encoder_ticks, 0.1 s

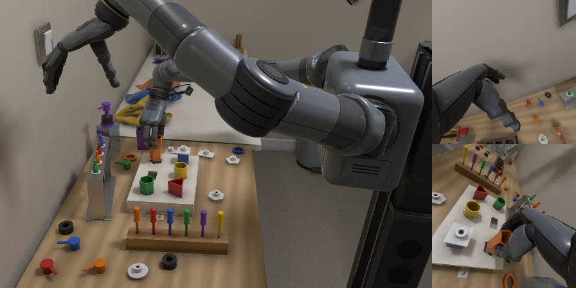R joints 43 53 -36 87 95 -73 -52, 608 -214 120, 0 0 -100, 18 98 0, 30, tips 17 22 123, 25 68 124, 6 68 125, -14 43 57. L joints 100 67 -66 78 -104 90 -129, 639 200 462, 1 0 -100, -94 -34 0, 96, tips 17 13 122, 29 -106 123, 6 -107 125, -18 -107 121. Torso joints 653. Base. Camera 278 961 764, 10 -88 -47, -99 -14 6
2536,2655,1644,3033,3128,1212,1456,30,17,22,123,25,68,124,6,68,125,-14,43,57,3186,2811,1298,2938,862,3076,581,96,17,13,122,29,-106,123,6,-107,125,-18,-107,121,653,0,0,2048

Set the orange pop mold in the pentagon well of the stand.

2532,2657,1644,3035,3128,1214,1453,15,18,37,120,24,61,123,6,61,123,-13,43,57,3187,2811,1298,2938,862,3076,581,96,17,13,122,29,-106,123,6,-107,125,-18,-107,121,653,0,0,2048
